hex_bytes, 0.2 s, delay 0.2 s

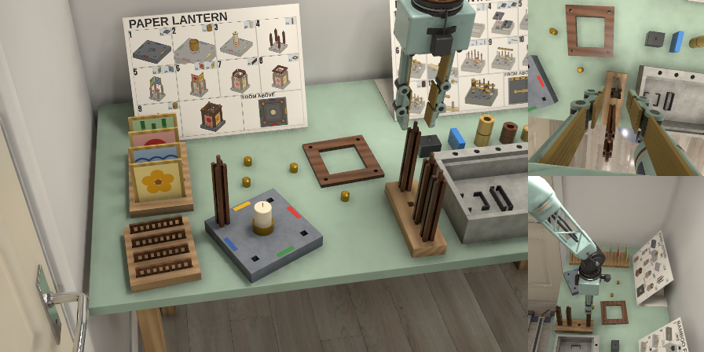R 299 792 1084, 0 100 0, 99 0 14, 43. Base. Camera 1019, -1 66 75, 100 1 0

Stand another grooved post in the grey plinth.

8047FE899800800800C0F800800800
